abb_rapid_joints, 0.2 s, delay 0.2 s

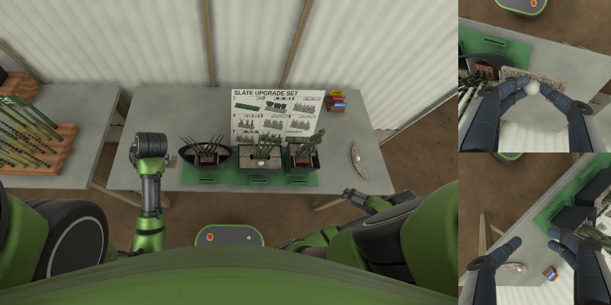R joints 65 -14 121 -3 -92 -118, 268 -467 170, 44 29 -85, 43 76 49, 41, tips 0 -30 145, 12 28 147, -12 29 147. L joints 1 -14 131 -37 -107 -94, 383 280 225, 20 -7 -98, -12 99 -9, 16, tips 0 16 144, 12 -16 146, -12 -18 146. Torso joints 758. Base. Camera 92 2 942, 43 1 -90, 2 -100 0
T_ROB_R: MoveAbsJ [65.2,-14.0,121.4,-3.2,-91.9,-118.0], vmax, fine, tool0;
T_ROB_R: g_MoveTo 41.0;
T_ROB_R: Set_thumb [0.0,-29.6,145.4];
T_ROB_R: Set_index [11.5,28.4,146.7];
T_ROB_R: Set_middle [-11.5,28.6,146.9];
T_ROB_L: MoveAbsJ [0.9,-14.2,131.4,-37.5,-107.2,-94.1], vmax, fine, tool0;
T_ROB_L: g_MoveTo 16.0;
T_ROB_L: Set_thumb [0.0,15.9,144.4];
T_ROB_L: Set_index [11.5,-16.1,146.1];
T_ROB_L: Set_middle [-11.5,-18.3,146.1];
Set_torso [758.1];
Set_base [0.0,0.0,0.0];

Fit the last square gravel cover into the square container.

T_ROB_R: g_MoveTo 41.1;
T_ROB_R: Set_thumb [0.0,-29.6,145.3];
T_ROB_R: Set_index [11.5,28.2,146.7];
T_ROB_R: Set_middle [-11.5,28.5,146.9];
T_ROB_L: MoveAbsJ [1.0,-14.2,131.4,-37.4,-107.2,-94.1], vmax, fine, tool0;
T_ROB_L: g_MoveTo 1.4;
T_ROB_L: Set_thumb [0.0,4.2,140.0];
T_ROB_L: Set_index [11.5,-7.4,143.1];
T_ROB_L: Set_middle [-11.5,-7.5,142.3];
Set_base [-10.6,-123.7,0.1];
